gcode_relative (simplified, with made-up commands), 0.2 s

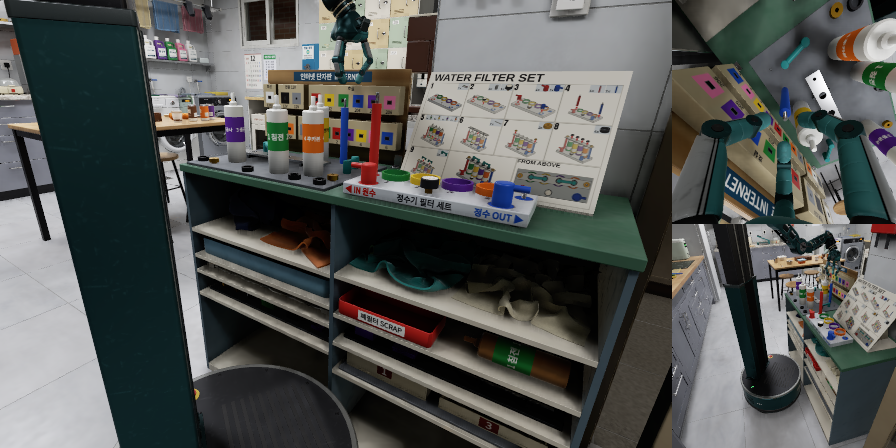R 427 379 1007, 1 0 -100, -86 50 -1, 38, tips 0 -27 152, 24 14 153, -24 14 152. Base. Camera -52 -603 983, 39 85 -35, 91 -41 2

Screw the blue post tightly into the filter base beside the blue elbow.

G91 G1 X0.4 Y0.0 Z-0.2
M100 (base) 5.1 0.0 0.0
